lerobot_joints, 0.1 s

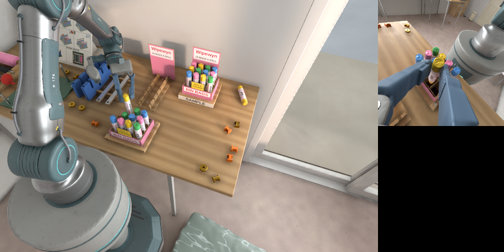R joints -11 35 108 -21 89 -16, 378 -22 163, -67 -48 -57, -60 80 3, 21. Torso joints 124. Base. Camera -125 -458 827, 57 18 -80, 33 -94 2
{"j1.pos": -10.9, "j2.pos": 34.7, "j3.pos": 108.5, "j4.pos": -20.5, "j5.pos": 89.4, "j6.pos": -16.5, "grip.pos": 24, "t1.pos": 124.1, "forward.pos": 0.0, "left.pos": 0.0, "turn_left.pos": 0.0}

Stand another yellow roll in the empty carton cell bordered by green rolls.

{"j1.pos": -11.2, "j2.pos": 36.9, "j3.pos": 108.1, "j4.pos": -20.7, "j5.pos": 88.6, "j6.pos": -15.7, "grip.pos": 21, "t1.pos": 124.1, "forward.pos": 0.2, "left.pos": -0.1, "turn_left.pos": 0.0}
